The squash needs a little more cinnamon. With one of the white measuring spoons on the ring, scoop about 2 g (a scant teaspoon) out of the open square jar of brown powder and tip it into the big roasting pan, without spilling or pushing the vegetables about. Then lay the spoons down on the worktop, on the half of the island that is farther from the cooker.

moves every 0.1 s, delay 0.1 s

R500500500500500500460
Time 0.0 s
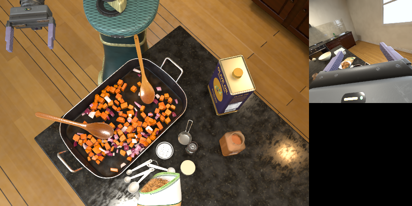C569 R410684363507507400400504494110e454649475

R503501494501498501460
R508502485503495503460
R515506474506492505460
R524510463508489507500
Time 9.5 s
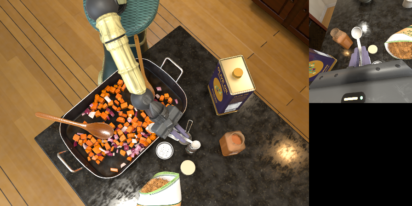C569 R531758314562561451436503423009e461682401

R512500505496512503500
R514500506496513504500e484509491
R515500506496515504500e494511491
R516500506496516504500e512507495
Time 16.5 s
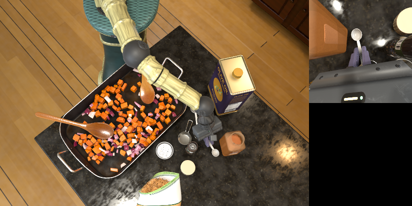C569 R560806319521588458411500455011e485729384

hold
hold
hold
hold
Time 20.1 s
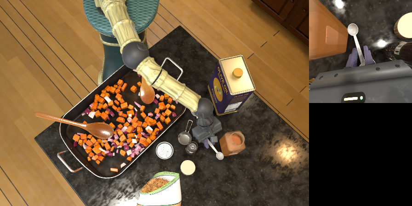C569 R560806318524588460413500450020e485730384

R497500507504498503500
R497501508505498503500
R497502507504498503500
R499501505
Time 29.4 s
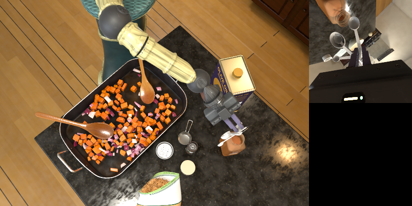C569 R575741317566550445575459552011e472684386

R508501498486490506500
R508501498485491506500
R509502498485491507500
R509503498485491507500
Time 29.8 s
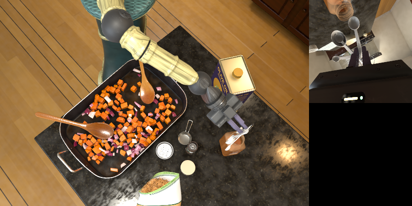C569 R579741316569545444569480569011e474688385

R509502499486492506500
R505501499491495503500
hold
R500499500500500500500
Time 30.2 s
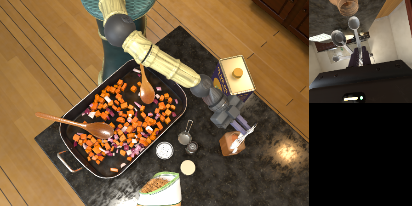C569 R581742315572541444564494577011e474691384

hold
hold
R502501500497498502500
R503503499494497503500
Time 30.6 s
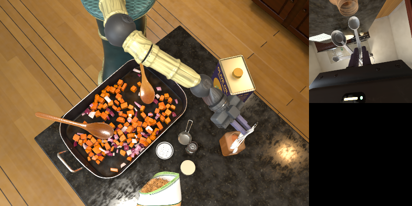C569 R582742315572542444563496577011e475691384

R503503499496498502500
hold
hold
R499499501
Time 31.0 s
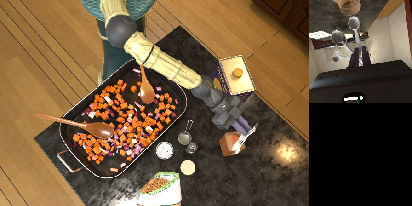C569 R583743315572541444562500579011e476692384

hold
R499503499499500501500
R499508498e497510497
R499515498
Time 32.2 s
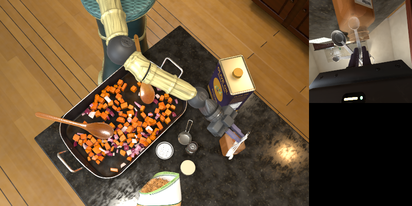C569 R583766314572540444561501579011e475715380

R502515500505500507500
R500512502507500508500e525474509
R500509501507500508500e525474511
R498506502506500508500e531470515
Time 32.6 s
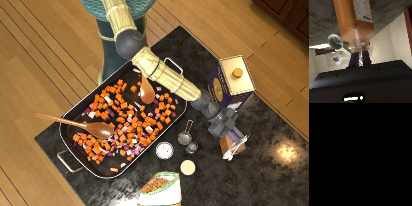C569 R583770314568552448561500579011e484706383

R499507502505500507500
R499508500505501507500
R499505499504501506500
R499503499504501505500
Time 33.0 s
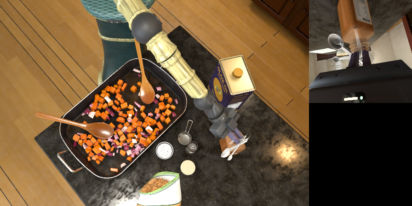C569 R582771315563560451561500579011e499696392

R498503499504501505500
R499502499504500506500
R501499497506500508500
R504496495507500510500
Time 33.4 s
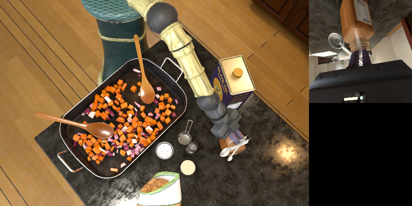C569 R582770314557569456561500579011e511697400

R506492496506500509500
R505487496505501507500
R504483496
R504481497
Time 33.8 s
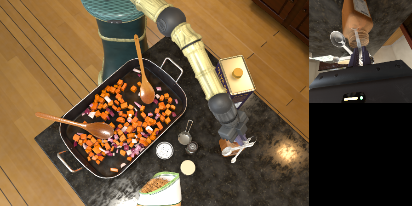C569 R585765312549578461562501579011e515706401

R503478498499500499500
R502477498498500498500
R502476499
R502476499499500499500
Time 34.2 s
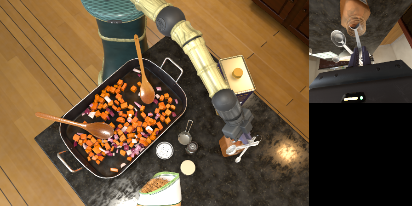C569 R586756311551576459562501579011e515702401

R501479499499500499500
R500484500
R500491500
hold
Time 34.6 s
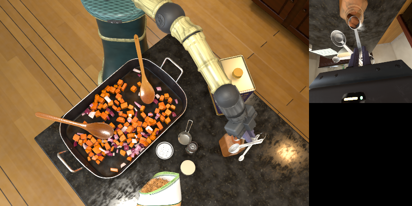C569 R587748311551575459562501579011e514700401

hold
hold
hold
hold
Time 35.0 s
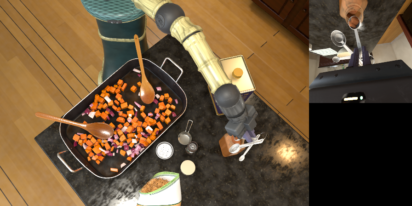C569 R587749311551575459562501579011e514700401

R497499504502499502500
R493498508504499504500
R488497512506500507500
R484499515508500509500
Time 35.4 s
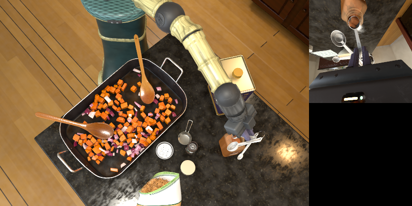C569 R584748314547580463561500579011e514698402

R481500516509500510500
R479501516509500511500
R477501516509501511500
R474502515508501511500
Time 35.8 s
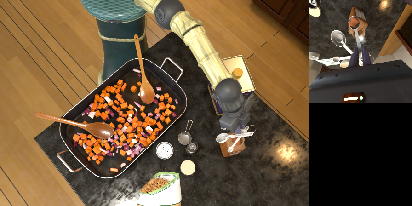C569 R574748321533591474562499578011e514694403

R467504513508502510500
R460505510508502510500e499485505
R454507506507503508500
R452508503505504506500
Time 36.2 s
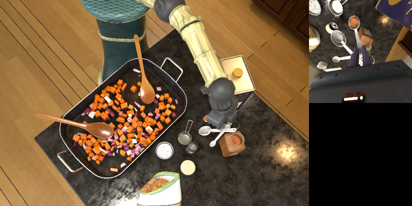C569 R558751325520597484565500576011e513687405

R450509502504504504500
R450510501502504503500
R452512502501505502500e492481504
R453513503500505500500e491481504
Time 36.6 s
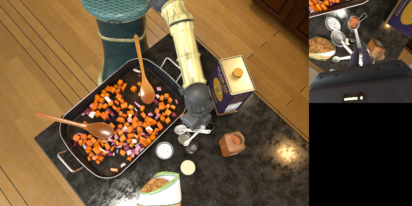C569 R536756325515598486570499571011e509677407

R453515503498505498500
R454516503496506497500
R454516503494506495500
R455515503492505494500
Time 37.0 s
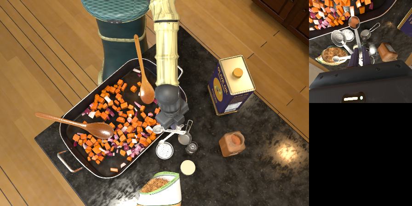C569 R516763326518596479576499565011e501668407

R455512504491504493500
R458507504490503492500e452477493
R468502504491502492500e452481494
R478499505492501494500
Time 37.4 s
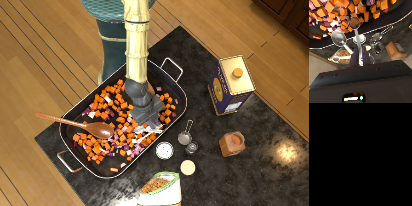C569 R498767328528589465579499561011e481658403

R483498505492500494500
R484498505493500494500
R485498504494500495500e463495497
R489499505494500495500e485498500
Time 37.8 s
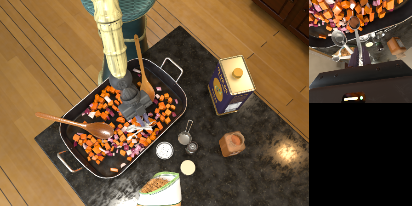C569 R491766330535583456579499561011e462655402

R492500505494500495500e500498502
R491499504493500496500e505499501
R488499504492500495500
R484499507489500492500
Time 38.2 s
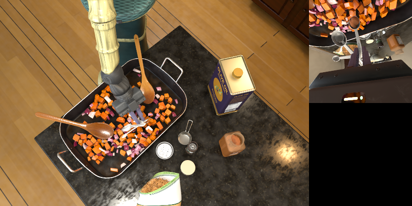C569 R487766332541575448579499561011e462654402

R482499509486501490500
R482498509485501489500e498513489
R483499510485500489500e499519485
R485499510485500489500e498523483
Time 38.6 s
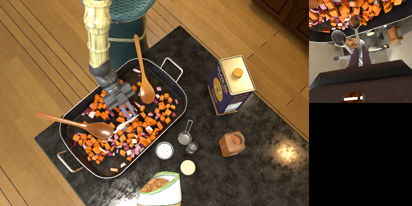C569 R479766337551555434580500561011e462659398

R486500510485500489500e496528480
R487499511485500488500e495532479
R489499511485500488500e495536479
R492500511486500488500e499540479
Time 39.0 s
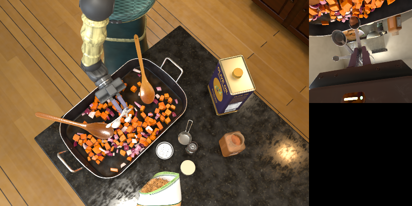C569 R473765341557530424580500560011e460672389

R494500511487500489500e506540481
R497501510489500492500e508536486
R499501507492499494500e506525491
Re503513495
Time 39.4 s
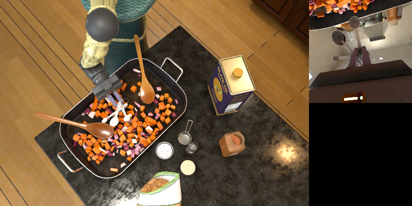C569 R471765345560510421580500560011e462687383

hold
hold
R501500500
hold
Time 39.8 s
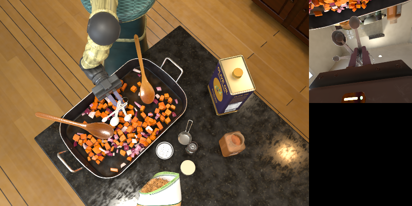C569 R471765345561509421579500561011e463687383

hold
hold
R500499500
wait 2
R502497499503502502500
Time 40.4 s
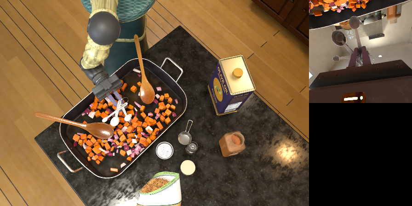C569 R471765345561509421579500561011e463687383

R505495497507503505500
R508493496511504508500
R510492494513505510500
R511492494515506510500e537461530
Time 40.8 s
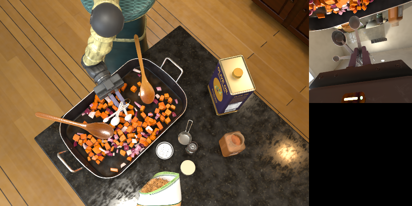C569 R474763343555523420582500557011e470674390

R512493495515508509500e540465533
R514495495515509509500e537468534
R514497496515510508500e539476534
R514499497514511507500e542484534
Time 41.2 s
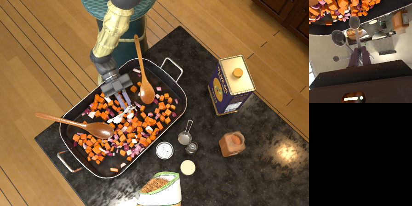C569 R479760341541547422589500546011e487661404

R516500497514512507500e535486533
R517501498514513506500e527487530
R517501498513513504500e523491527
R518501498513514503500e519494522
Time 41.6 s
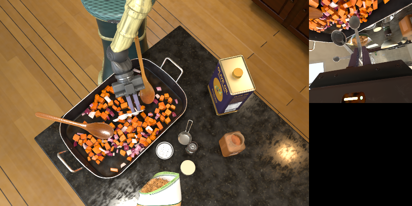C569 R486761340522566428596500529011e499656417

R519502498513514503500e513495517
R519502499512514503500e505495511
R518502499512515502500e491493501
R518501498512515501500
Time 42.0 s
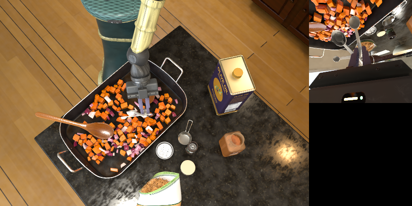C569 R495761339505579439600500508011e501653422

R518501497512515500500
R520502498512515499500
R521501499512514498500e473505477
R521502500512514497500e477511476
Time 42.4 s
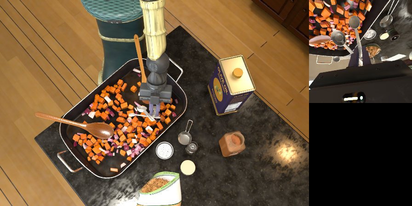C569 R503762338493589454599500484011e489652413

R521502500512514497500e481515475
R522503499512514496500e485520474
R523504499511514496500e488523475
R524506499511514495500e491527475
